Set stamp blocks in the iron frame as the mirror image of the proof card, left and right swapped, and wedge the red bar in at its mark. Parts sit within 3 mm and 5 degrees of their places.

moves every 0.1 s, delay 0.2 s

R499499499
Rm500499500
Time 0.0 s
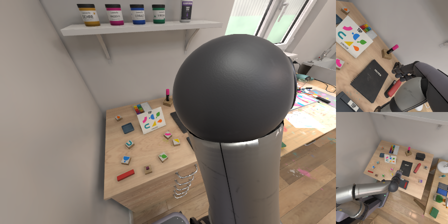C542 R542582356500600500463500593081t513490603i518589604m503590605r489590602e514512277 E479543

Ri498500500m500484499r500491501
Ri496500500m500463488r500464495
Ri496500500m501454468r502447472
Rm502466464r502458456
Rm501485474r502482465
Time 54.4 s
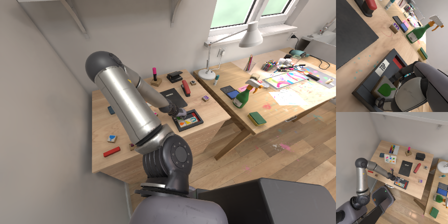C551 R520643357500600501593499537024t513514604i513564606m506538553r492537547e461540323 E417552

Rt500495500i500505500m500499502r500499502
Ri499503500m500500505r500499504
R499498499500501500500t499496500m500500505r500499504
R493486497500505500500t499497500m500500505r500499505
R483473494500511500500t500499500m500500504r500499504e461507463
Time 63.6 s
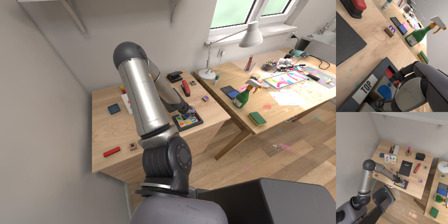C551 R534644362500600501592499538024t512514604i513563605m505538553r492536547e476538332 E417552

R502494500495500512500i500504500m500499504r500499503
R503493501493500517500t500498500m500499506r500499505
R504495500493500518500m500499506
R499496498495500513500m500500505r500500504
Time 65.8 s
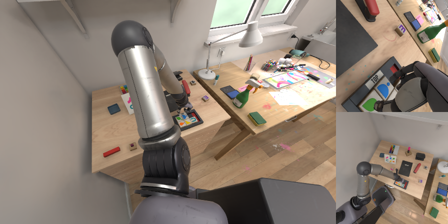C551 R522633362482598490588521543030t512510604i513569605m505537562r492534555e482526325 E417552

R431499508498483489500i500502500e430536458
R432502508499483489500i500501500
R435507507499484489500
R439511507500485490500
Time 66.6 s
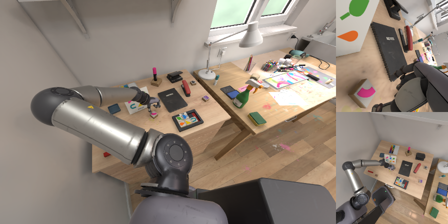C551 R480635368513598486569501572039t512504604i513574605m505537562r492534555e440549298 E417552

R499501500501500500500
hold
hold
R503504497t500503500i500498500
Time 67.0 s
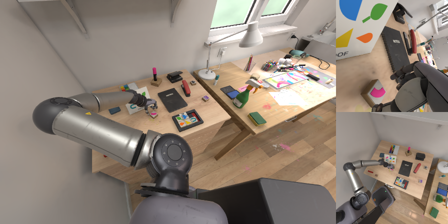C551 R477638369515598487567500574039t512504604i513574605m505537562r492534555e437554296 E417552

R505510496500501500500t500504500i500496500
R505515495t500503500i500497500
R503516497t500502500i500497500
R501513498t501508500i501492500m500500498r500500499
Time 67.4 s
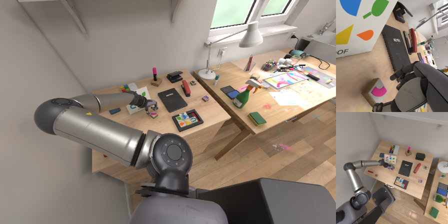C551 R478640368515598487567500574035t512507604i513571605m505537562r492534555e437555296 E417552

R500509499t500504500i500495500m500500501r500500501
R500505499t500504500i500495500m500500501
Rt500503500i500495500m500500501
Rt500504500i500495500
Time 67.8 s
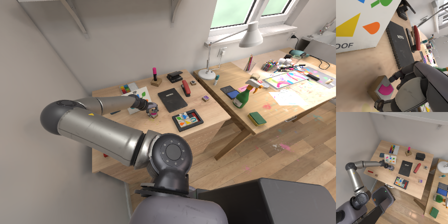C551 R478645367515598486568500574026t513512605i513565605m505536562r492534555e437558297 E417552

Rt500500499i500499500
Rt500506499i500493499m500500499r500500499
R501497499t501513498i501487497m500500497r500500497
R504484499t501518497i502483496
R510470499500502500500m500500497r500500498
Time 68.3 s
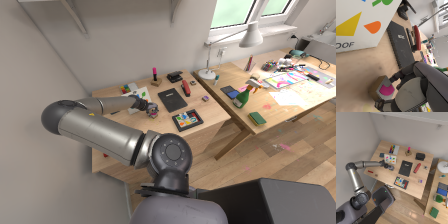C551 R478645367515598487568500574024t513513604i513563605m505536562r492534556e436558297 E417552

R523461499500504500500t501518497i502483496m500500497r500500498
R537461499500507500500r500500498
R549467499500509500500m500500497r500500498
R555475499500511500500
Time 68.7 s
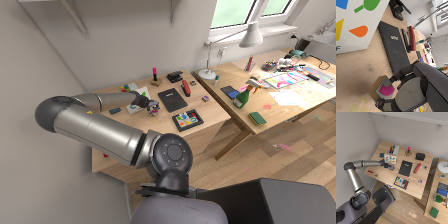C551 R482637368514598486569500572022t512514604i513561605m505537558r492534552e438553297 E417552

R559483498500512500500m500500497r500500498
R560489498500512500500
R562495498500512500500
R562500498500512499500m500501498r500501498
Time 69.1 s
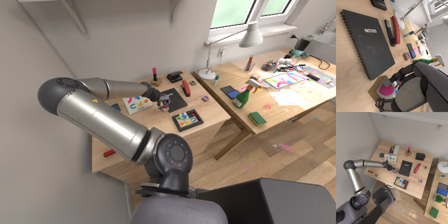C551 R499628368512598485577500563022t512514604i513562605m505537555r492534550e444545304 E417552

R562504498500512499500
R560507498500511499500
R557511498500511500500
R551515498500510500500r499501499
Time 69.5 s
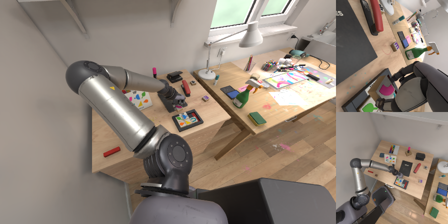C551 R521627367510598483586500551023t512514604i513562605m505537553r492535548e453542317 E417552

R539519499501507500500
R525520499501505499500
R513513499
hold
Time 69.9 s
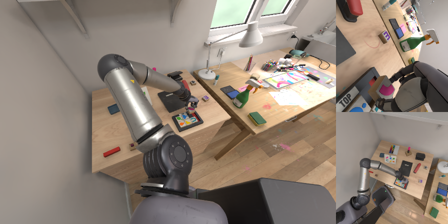C551 R539632367507598481591501541023t512514604i513562605m505538552r491536547e465545330 E417552

R500501499
hold
hold
hold
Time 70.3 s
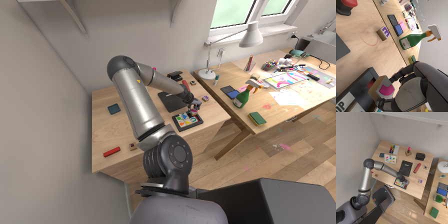C551 R543636367508598482592500539023t512514604i513562605m505538552r491536547e468547332 E417552

hold
hold
R499498499
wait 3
R500505501497500499500
R500511501494500498500
R501511500494500497500
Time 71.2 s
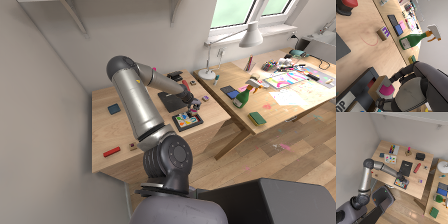C551 R542636367508598482592500539023t512514604i513562605m505538552r491536547e467547332 E417552

R501508497
R501504496
R501502497
R500503498501500501500
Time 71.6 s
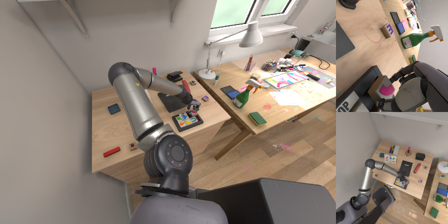C551 R543639367511596476592500539023t512514604i513562605m505538552r491536547e466553333 E417552

R500505499
R500507499504500502500
R500507499506500502500
R500506498
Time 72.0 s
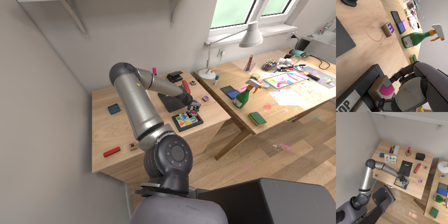C551 R543641366510597476592500539023t513514604i513562605m505538552r491536547e467553334 E417552

hold
R499501499
R499500500
hold
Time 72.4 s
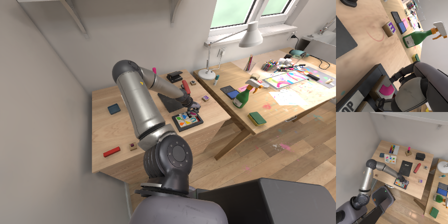C551 R543643366508598481592500539023t513514604i513562605m505538552r491536547e469552335 E417552

hold
R500499499
Rt501513498i501487497
R500500499t500505499i500495499
Rt500499500i500501500
Rt500498500i500502500
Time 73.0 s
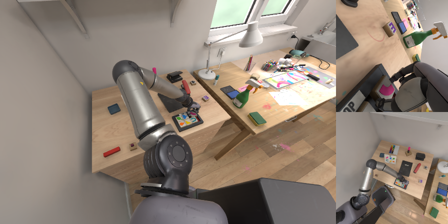C551 R543643367508598481592500539023t513514604i513562605m505538552r491536547e469552335 E417552

R500498499500500501500t500497500i500503500
R501496500498500507500t500496500i500504500
R502495500495500513500i500505500m500499504r500499504
R503494500493500517500t500499500m500500505
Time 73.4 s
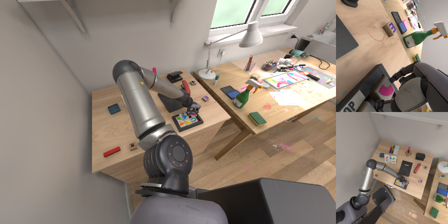C551 R543643367508598481592500539027t512511604i512564605m505538552r491536547e469552335 E417552

R503495500493500518500m500500506r501499504
R498496498495500513500m500500505r501499504
R492498496m500500504r500499504
R488499494m500500503r500499503
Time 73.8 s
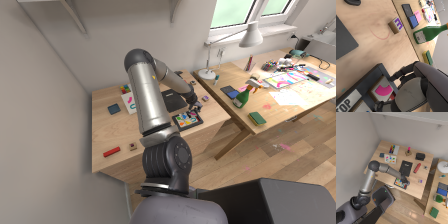C551 R543642367489596474590521538031t512509604i512569605m505537558r491535551e480544337 E417552

R487499494
R490499495r500500501
R493499497
R496499498
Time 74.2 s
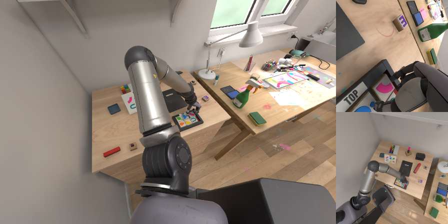C551 R539641365485595473589525538031t512509604i512569605m505537562r492534555e481542336 E417552

hold
hold
hold
hold
R502499500
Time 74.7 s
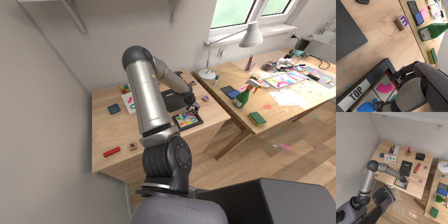C551 R538641365485595473589525538031t512509604i512569605m505537562r492534555e480542336 E417552

R502496500500501500500
R496484496500506500500e491494493
R486471491501513499500e476490484
R470467482502525498500
R455472473503536497500t500496500i500504500
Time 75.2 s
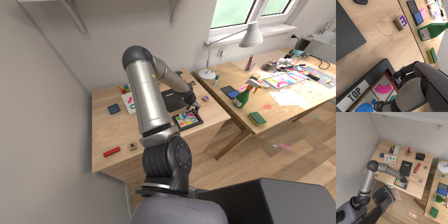C551 R538640365485595473590525536031t512509604i512569605m505537562r492534555e479541335 E417552

R445481468503543497500t500488500i500512500
R441486466502547496500t500481499i500517500
R440490465501548496500i500515498
R439492465501549496500
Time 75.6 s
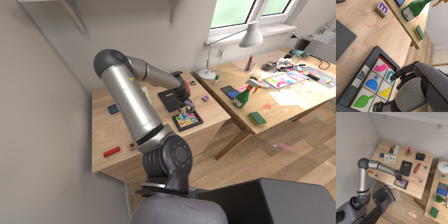C551 R525630358479596483598521501038t512505605i512574605m505537562r492534555e462541325 E417552

R438494465500549495500
R438496465499549495500
R438497465499549496500i501500500
R438498465498549496500
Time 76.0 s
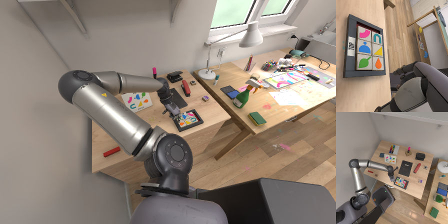C551 R504627346479598498583517447061t512490603i512589604m505537562r492534555e446547310 E417552

R438499466498549496500
R438500466497550496500
R437501467496550497500
R437502467496549498500
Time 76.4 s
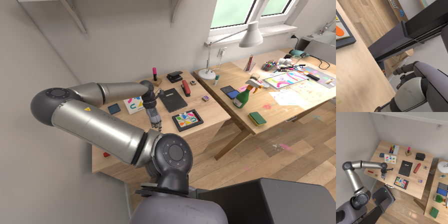C551 R483626335487599508541512409061t512490603i513589604m505537562r492534555e439549296 E417552

R438503467495549499500
R438504467495549499500
R438506468495549500500
R439509469495549501500e508479471
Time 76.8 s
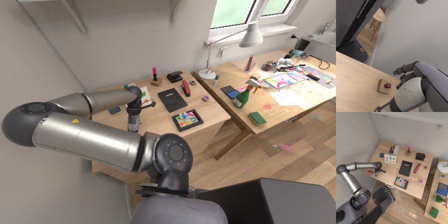C551 R462628323496600509483508402061t512490603i513589604m505537562r492534555e437548284 E417552

R441512470495547501500e515468482
R446515472496544502500e519463493
R457518478497534502500e514474501
R470519484498524502500e508485508
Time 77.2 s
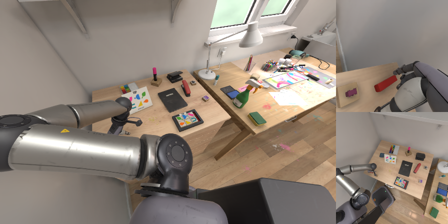C551 R441631313501600504432504427061t512490603i513589604m505537562r492534555e439542274 E417552

R484514491499513501500e503494509
hold
hold
hold
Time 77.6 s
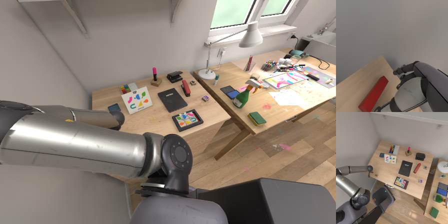C551 R429638306501600500412501453061t512490603i513589604m505537562r492534555e442535275 E417552

R500499499
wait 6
R500506499
R500511499
R500513499
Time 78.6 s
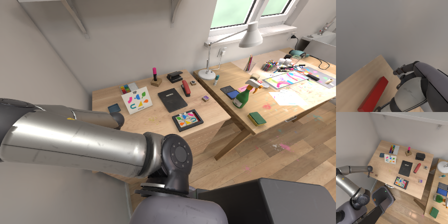C551 R428638306500600500411500454061t512490603i513589604m505537562r492534555e442535276 E417552

R500509500
R500508499
R500509499
R500508499
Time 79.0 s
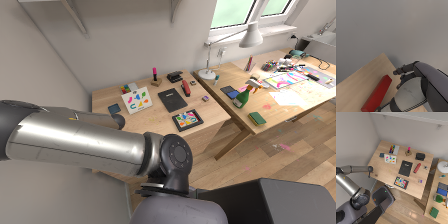C551 R428642306500600500411500454061t512490603i513589604m505537562r492534555e441538277 E417552

R501507499t500504501i499492502
R501504499i499489502
R500503499t500508501i500491501
Rt500505501i500497501
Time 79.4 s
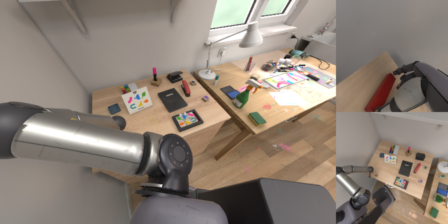C551 R428645306500600500411500454059t512491604i513587604m505537562r492534555e440540279 E417552

Rt500512503i500491502m500500499r500500499
Rt501519503i501483502m500500497r500500497
Rt501521503i501480502
Rm500500497r500500498
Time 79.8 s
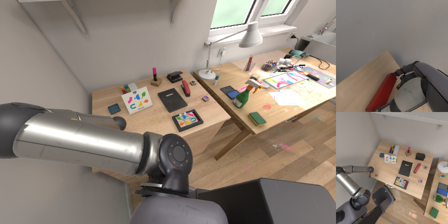C551 R428646306500600500411500454054t512493604i512582605m505537562r492534555e439541279 E417552

R501498500m500500497r500500498
R504484501500498500500r500500498
R509468503500497501500t500520502i501481501m500500497r500500498
R520455508500493501500
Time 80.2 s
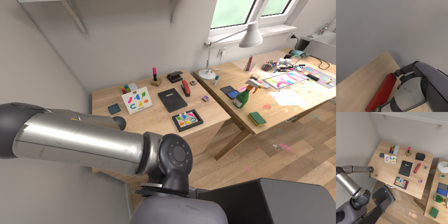C551 R428645306500600500411501454053t513494605i512582606m505537558r492534552e439541279 E417552

R532452513499489500500m500500498r500501498
R543457519499485500500m500500498
R549464522500483500500
R554471524500481500500m500501498r500501498
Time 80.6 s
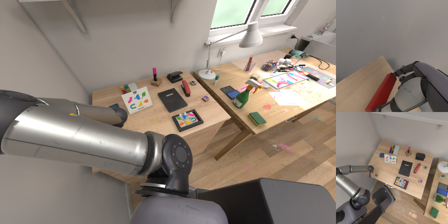C551 R434633309500600500415500448053t512494604i513582605m505537555r492534550e445532278 E417552

R556476525500480499500
R558481526500479499500
R559485527500479499500
R560488527500479499500
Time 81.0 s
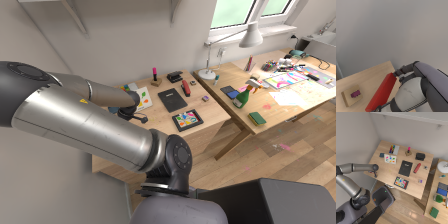C551 R452622317499600500428499431053t512494604i513582605m505538553r491536547e450526286 E417552

R560491528500479499500
R560493528500478499500
R561496528500478499500
R561498528501478500500
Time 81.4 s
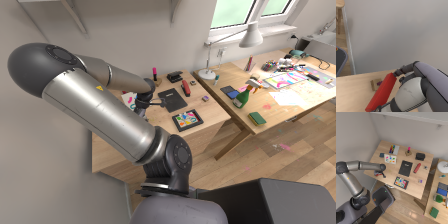C551 R472617327499600500447500415053t512494604i513582605m505538552r491536547e454526299 E417552

R561500528501478500500
R561502528501478500500
R561504528500478499500
R560506528501478499500
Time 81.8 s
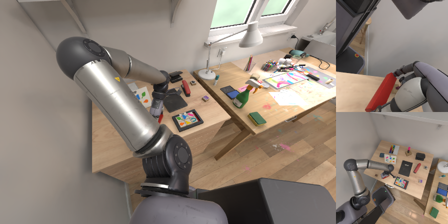C551 R493616337499600500471500404053t512494604i513582605m505538552r491536547e460529313 E417552

R560507528501478499500t502520502e520524533
R560510528501479499500e516533533
R559512527501479499500e513542533
R558516527500479499500e517542531
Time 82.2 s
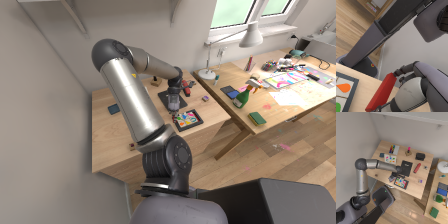C551 R514618346499600500497500400053t512494604i513582605m505538552r491536547e468535325 E417552

R557520526501479500500e522542529
R553526524501481500500e526538525
R546530521501483500500
R533531515501487499500
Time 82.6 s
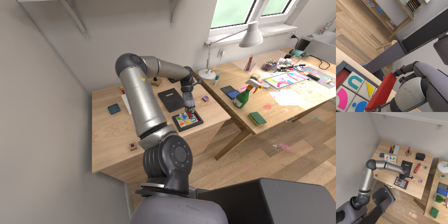C551 R534623356499600499521499402053t513494604i513582605m505538552r491536547e474548336 E417552

R520529509501492499500
R509519504t499519502
R503509501
R500502500
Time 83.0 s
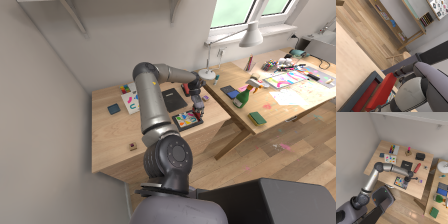C551 R547634362500600499537500407053t513494604i513582605m505538552r491536547e482558342 E417552

hold
hold
R499503499497500499500
R499507499494499499500
R499508500493499498500e505514504
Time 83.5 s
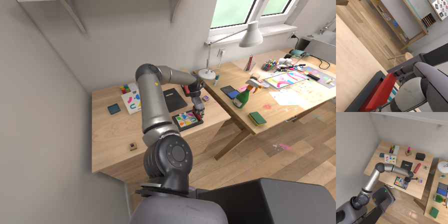C551 R548636363500600500538500407053t512494604i513582605m505538552r491536547e484559343 E417552

R499506500494500498500e502515503
R499504499e499511501
R498503498e497509500
R498503498e498506500
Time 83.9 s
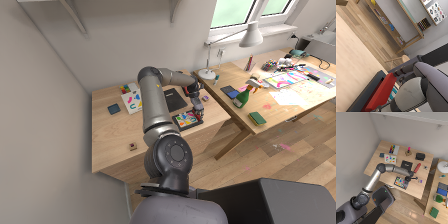C551 R548639363502600493539493408053t512494604i513582605m505538552r491536547e485563344 E417552

R498503499e498506500
R498503501e501505501
R498503501e500504500
R499503500503500501500
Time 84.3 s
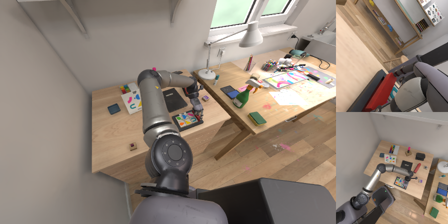C551 R547640362503600492538491408053t512494604i513582605m505538552r491536547e484565344 E417552

R500503499505500502500
R500504498506500503500
R501504497506500502500
R500504498
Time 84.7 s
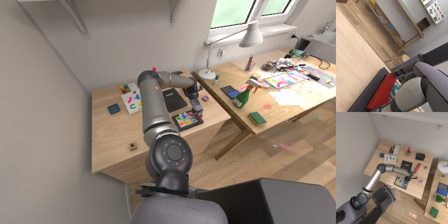C551 R547642363501600494538494408053t512494604i513582605m505538552r491536547e484566344 E417552

R500503498t501519502
hold
hold
hold
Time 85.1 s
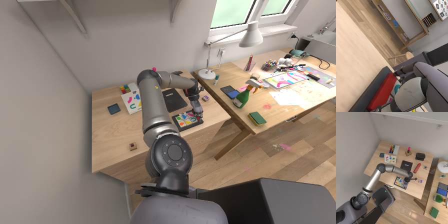C551 R547643363499600499538500408053t512494604i513582605m505538552r491536547e484565344 E417552

R500500499t501514502i500486501
Rt500505501i500495501
Rt500499500i500501500
R499496499t500498500i500502500
R499484499t500497499i500502500
R499469499t500497499i500503499
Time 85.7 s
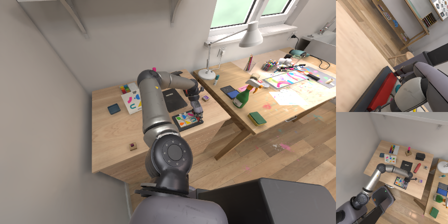C551 R547644362499600499538500408055t513493604i513583605m505538552r491536547e484565344 E417552

R497453498i500504499m500499504r500499504
R493444496t500499500m500498506
R486445492m500499507r500499505
R481452490m500500505r500499505e477481487
